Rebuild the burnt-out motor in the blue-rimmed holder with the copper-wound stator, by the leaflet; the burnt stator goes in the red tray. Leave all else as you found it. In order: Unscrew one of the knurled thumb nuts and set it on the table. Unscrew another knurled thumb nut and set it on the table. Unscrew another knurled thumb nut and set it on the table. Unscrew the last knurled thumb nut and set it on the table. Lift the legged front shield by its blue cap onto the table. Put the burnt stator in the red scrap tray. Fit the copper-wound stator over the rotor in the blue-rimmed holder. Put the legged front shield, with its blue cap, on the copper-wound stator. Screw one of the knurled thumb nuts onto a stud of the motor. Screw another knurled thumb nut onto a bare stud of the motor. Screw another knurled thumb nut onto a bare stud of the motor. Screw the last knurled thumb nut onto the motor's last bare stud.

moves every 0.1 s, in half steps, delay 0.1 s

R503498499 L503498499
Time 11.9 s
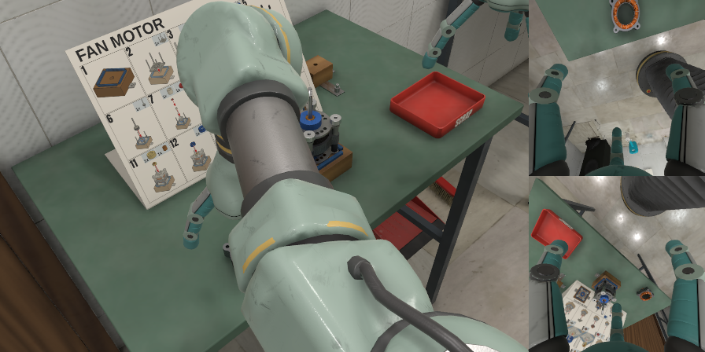C546 R570599399500600500439500420142t500418647i571541647m429541647e627556437 L491610335500600500560500580142t500582647i571459647m429459647e514557268

B502502505
B508508519
L501498498 B515516537
B521523552
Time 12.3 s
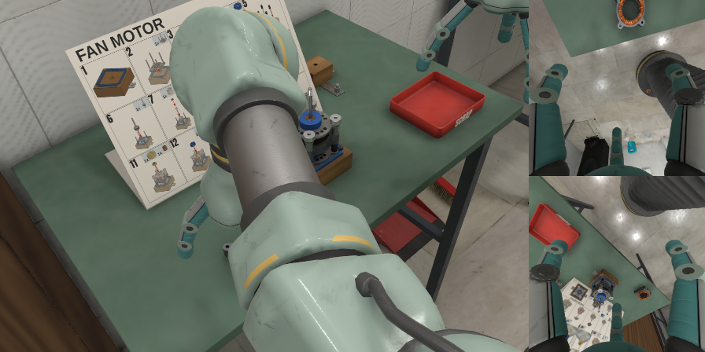C546 R566598396499600499442499418142t500418647i571541647m429541647e622556437 L488609330499600500557501582142t500582647i571459647m429459647e513557265

B525527561
B526527562
B523525557
B518520546
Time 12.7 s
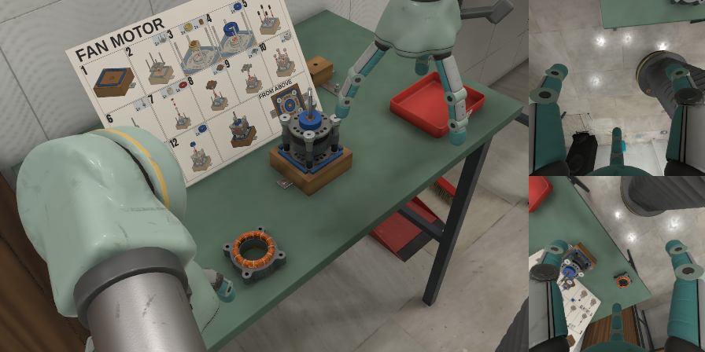C546 R534599377501600500458500409142t500418647i571541647m429541647e586556428 L470611298501600500542499591142t500582647i571459647m429459647e509557241

B511512529
hold
hold
hold
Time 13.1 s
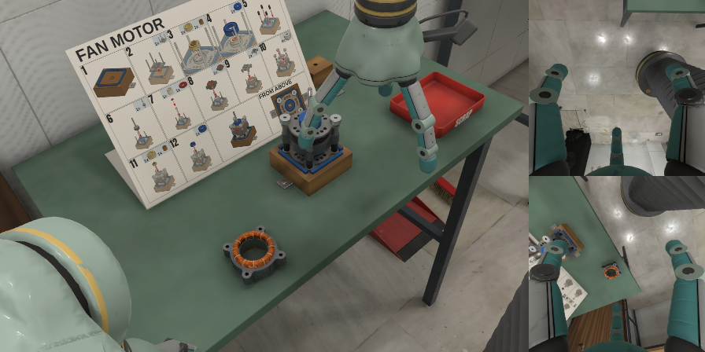C546 R525598368500600500464500407142t500418647i571541647m429541647e569555422 L467610285500600501535499593142t500582647i571459647m429459647e508557227

hold
hold
hold
hold
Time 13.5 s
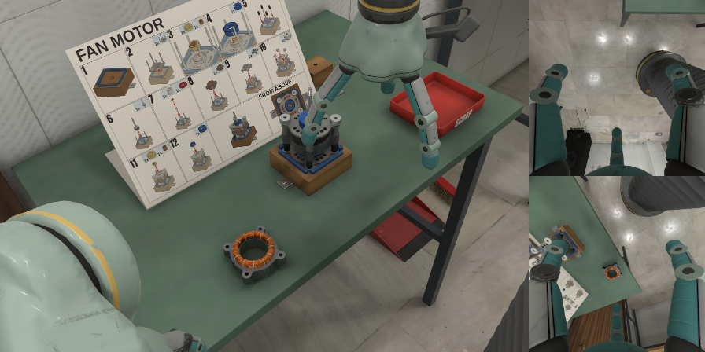C546 R526599369500600500464500407142t500418647i571541647m429541647e569556422 L467610286500600500536500593142t500582647i571459647m429459647e508557228

hold
hold
hold
hold
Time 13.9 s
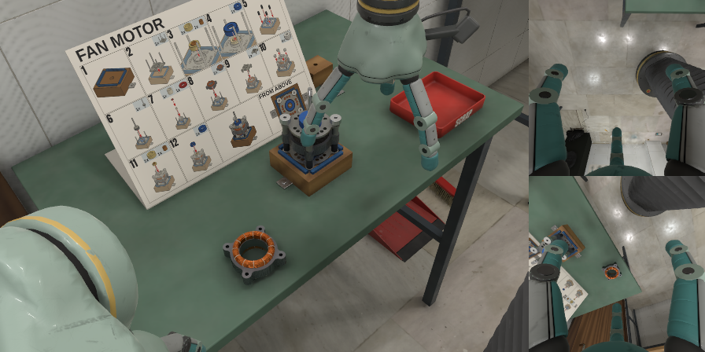C546 R526599369500600500464500407142t500418647i571541647m429541647e569556422 L467610285500600500536500593142t500582647i571459647m429459647e508557228

hold
hold
hold
hold
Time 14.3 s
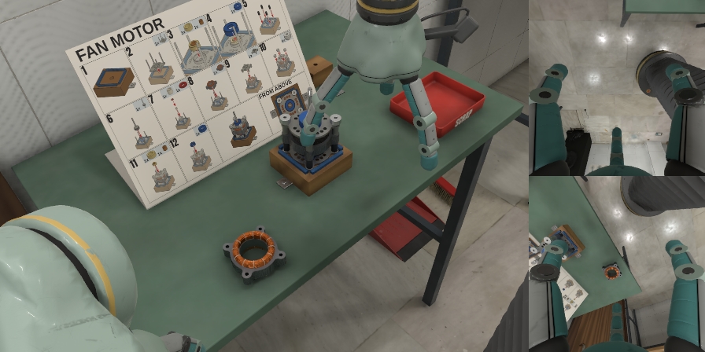C546 R526599369500600500464500407142t500418647i571541647m429541647e569556422 L467610285500600500536500593142t500582647i571459647m429459647e508557228

hold
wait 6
R497502517500486500500t500502500i499499500m501499500
R488508535500468500500t500510500i492495500m508495500
R478516562500446500500t500512500i490494500m510494500
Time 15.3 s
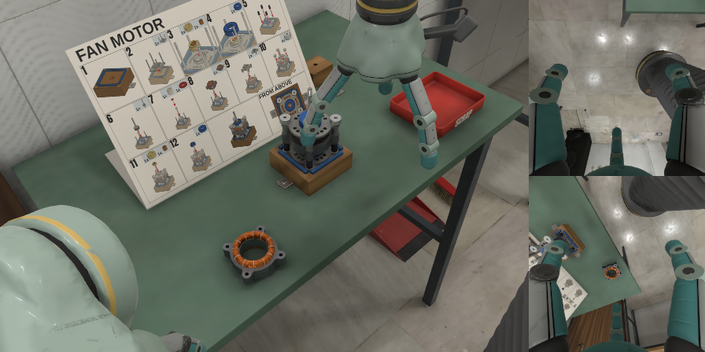C546 R525599370500600500467500406142t500420647i570540647m430540647e569556422 L467610285500600500536500593142t500582647i571459647m429459647e508557228

R469524580500428500500t500510500i491495500m509495500
R465532594500416500500t500507499i491495499m509495499
R461538599499410502500t500506500i491495500m509495500
R460544600499406502500t500505500i491495500m510495500
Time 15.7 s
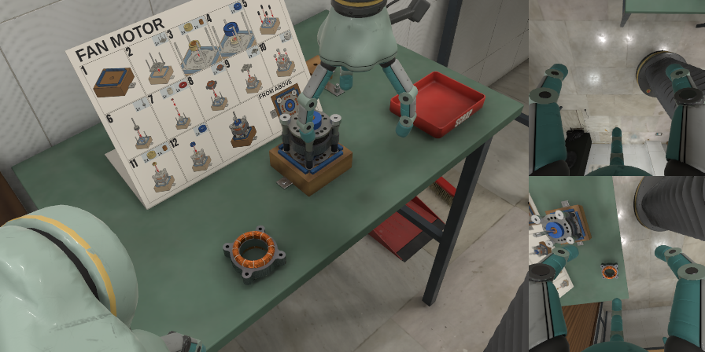C546 R520603382501600500505500400115t500433647i556532647m444532647e573556425 L467610285500600500536500593142t500582647i571459647m429459647e508557228

R461548599501408503500t500506500i490494500m510494500
R465548589502416501500t500507500i490494500m510494500
R471546576502428501500t500508500i490494500m510494500
R478542562502444501500t500508500i490494500m510494500
